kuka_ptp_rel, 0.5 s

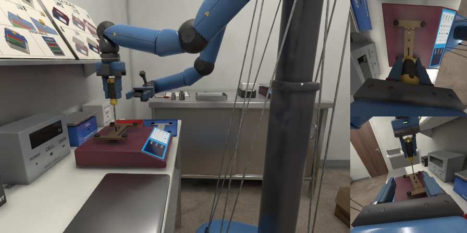R joints 38 8 67 83 -103 74, 473 -252 210, 40 91 -6, 91 -40 0, 70. L joints -34 38 64 0 -102 102, 556 -101 240, 0 0 -100, -93 37 0, 32. Torso joints 831. Base. Camera 463 740 363, -16 -96 -25, -99 17 -1

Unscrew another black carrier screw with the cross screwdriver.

R: PTP_REL {A1 -0.02, A2 0.06, A3 -0.12, A4 -0.01, A5 0.02, A6 -0.05}
L: PTP_REL {A1 0.00, A2 -0.06, A3 0.56, A4 -0.01, A5 -0.61, A6 -55.82}
L: GRIP(0.0)
